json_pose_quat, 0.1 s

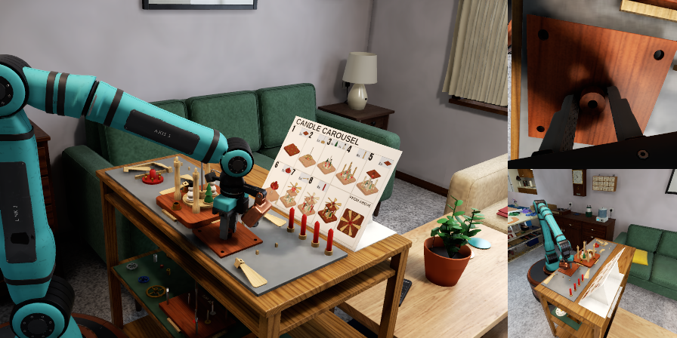R 500 -222 39, 0 11 -99, 93 36 4, 34. Base. Camera -205 -1133 675, 61 70 -36, 77 -64 4
{"arm": {"position": [0.500, -0.222, 0.039], "rotation": [0.031, -0.563, -0.825, -0.043], "gripper": 0.034}, "base": [0.000, 0.000, 0.000]}

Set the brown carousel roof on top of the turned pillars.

{"arm": {"position": [0.499, -0.222, 0.039], "rotation": [0.031, -0.563, -0.825, -0.042], "gripper": 0.011}}
